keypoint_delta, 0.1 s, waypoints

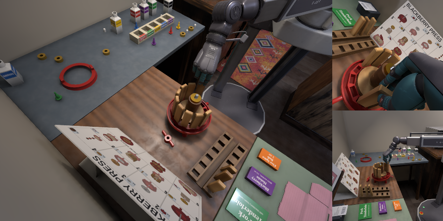R 191 449 421, -1 100 -1, -36 -1 -93, 8, tips 15 33 122, 24 55 121, 6 56 123, -8 30 73, -16 29 64. Base. Camera 641, 9 85 53, 99 -10 0

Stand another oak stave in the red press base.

R496502496502499496506500511t503522491i498491497m499489494r500500499l500502502 B500500500
